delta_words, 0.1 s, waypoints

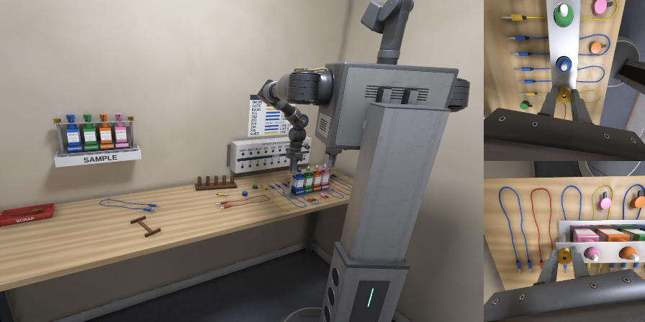R 581 518 1510, 1 100 0, -77 0 -64, 25. L 315 518 1373, 0 100 0, 24 0 -97, 25. Base. Camera 1477, 2 33 94, 100 -5 0

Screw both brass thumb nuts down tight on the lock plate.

R left 3 up 1 away 1 cw 32 close 25 L up 1 away 1 cw 32 close 25 B500500500
